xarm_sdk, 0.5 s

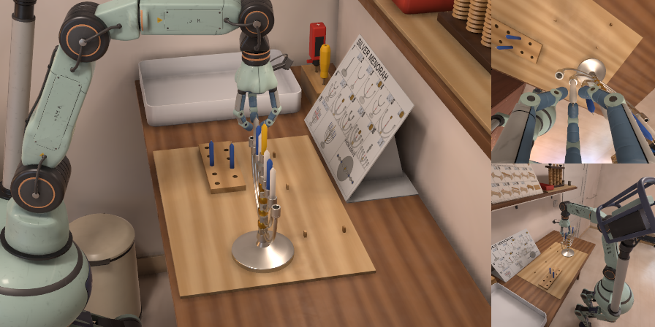R 440 -90 298, 0 0 -100, -10 -100 0, 21, tips 0 -18 147, 16 9 147, -16 9 147. Base. Camera 27 -1601 1201, 21 81 -54, 97 -25 0
arm.set_servo_cartesian([439.5, -90.2, 298.3, -179.8, -0.2, -5.5])
arm.set_gripper_position(123)
arm.move_thumb(0.0, -18.1, 146.7)
arm.move_index(15.6, 9.1, 146.8)
arm.move_middle(-16.1, 9.4, 147.1)
base.move(0.0, 0.0, 0.0)

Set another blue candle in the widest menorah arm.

arm.set_servo_cartesian([439.7, -26.7, 306.3, -179.8, 0.1, -6.3])
arm.set_gripper_position(154)
arm.move_thumb(0.0, -21.0, 146.7)
arm.move_index(18.5, 11.0, 146.8)
arm.move_middle(-18.0, 10.3, 147.1)
